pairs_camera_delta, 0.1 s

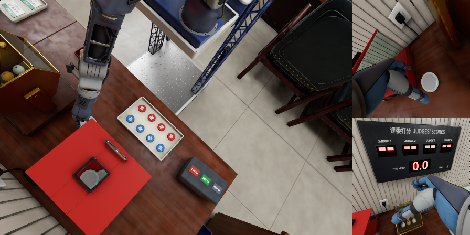R -289 -382 314, -9 95 30, -93 3 -38, 81, tips 13 -10 103, 18 89 104, 3 90 105, -11 90 102. L -337 -12 699, -23 30 93, 33 -87 36, 54, tips 13 6 105, 12 -85 105, 6 -36 62, -8 -34 55. Camera 1616, 23 -30 -92

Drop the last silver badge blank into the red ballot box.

R: position x=+0 y=+0 z=+0 rotation rx=-0.1 ry=+0.0 rz=+0.0 | L: position x=-7 y=+20 z=+20 rotation rx=-0.5 ry=+0.0 rz=+0.6 thumb thumb_x=+0 thumb_y=+1 thumb_z=+0 index index_x=+0 index_y=+0 index_z=+0 middle middle_x=+0 middle_y=-1 middle_z=-1 ring ring_x=+0 ring_y=+0 ring_z=+0
